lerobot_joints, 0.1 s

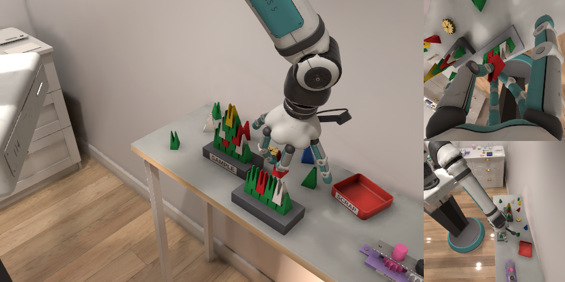R joints 1 47 96 24 42 128, 609 64 175, -4 28 -96, -84 -53 -11, 13, tips 0 -16 147, 97 -32 141, 9 11 146, -8 11 147, -94 -31 143. Torso joints 856. Base. Camera 352 -503 652, 16 80 -58, 98 -20 -2
{"j1.pos": 0.6, "j2.pos": 46.6, "j3.pos": 96.4, "j4.pos": 24.2, "j5.pos": 42.3, "j6.pos": 127.8, "grip.pos": 8, "thumb_x.pos": 0.0, "thumb_y.pos": -15.8, "thumb_z.pos": 146.9, "index_x.pos": 97.5, "index_y.pos": -31.6, "index_z.pos": 141.3, "middle_x.pos": 8.9, "middle_y.pos": 11.5, "middle_z.pos": 146.2, "ring_x.pos": -8.1, "ring_y.pos": 10.6, "ring_z.pos": 146.7, "little_x.pos": -93.8, "little_y.pos": -30.5, "little_z.pos": 142.9, "t1.pos": 855.7, "forward.pos": 0.0, "left.pos": 0.0, "turn_left.pos": 0.0}

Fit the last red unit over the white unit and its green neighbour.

{"j1.pos": 0.5, "j2.pos": 47.1, "j3.pos": 96.3, "j4.pos": 24.4, "j5.pos": 41.9, "j6.pos": 127.4, "grip.pos": 0, "thumb_x.pos": 0.0, "thumb_y.pos": -8.8, "thumb_z.pos": 142.9, "index_x.pos": 97.2, "index_y.pos": -31.5, "index_z.pos": 141.5, "middle_x.pos": 9.4, "middle_y.pos": 8.9, "middle_z.pos": 145.2, "ring_x.pos": -7.1, "ring_y.pos": 4.0, "ring_z.pos": 143.5, "little_x.pos": -93.5, "little_y.pos": -30.3, "little_z.pos": 143.1, "t1.pos": 855.7, "forward.pos": -0.2, "left.pos": 0.2, "turn_left.pos": 0.0}
